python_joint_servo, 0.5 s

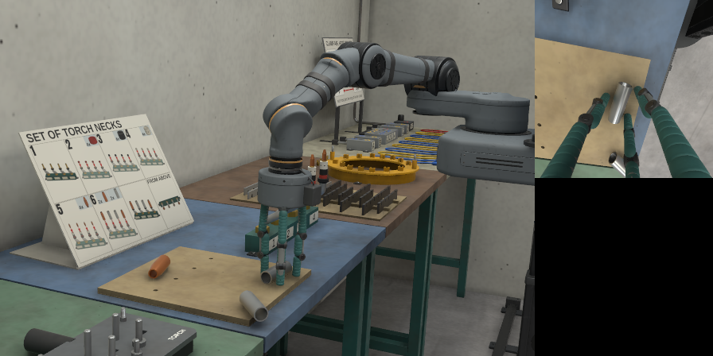R joints 5 -77 76 47 -19 67 -90, 378 462 16, 1 0 -100, -60 -80 -1, 56. Torso joints 886. Base. Camera -130 1658 475, 40 -89 -21, -91 -42 3
arm.servo_j([0.095, -1.343, 1.321, 0.820, -0.329, 1.170, -1.566])
arm.gripper.move(0.056)
torso.move(0.886)
base.move(0.000, 0.000, 0.000)

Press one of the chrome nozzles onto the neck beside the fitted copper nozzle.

arm.gripper.move(0.003)
